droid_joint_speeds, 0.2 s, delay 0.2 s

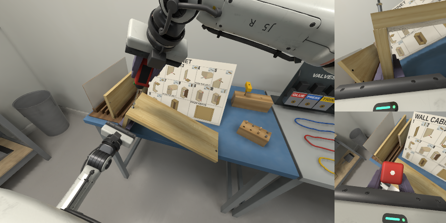R joints 106 -3 -80 79 -96 65 -118, 485 227 307, 36 55 -75, 49 -80 -35, 42. L joints -17 13 6 112 0 -6 -9, 538 327 71, 100 3 1, 3 -92 -39, 16. Torso joints 395. Base. Camera 148 27 502, 70 24 -67, 33 -94 0

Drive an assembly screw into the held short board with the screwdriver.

[-0.01, -0.02, -0.01, -0.03, 0.00, -0.01, -0.01, 0.75, 0.00, 0.00, 0.00, 0.00, 0.00, 0.00, 0.00, 1.00, 0.000, 0.000, 0.000, 0.00]
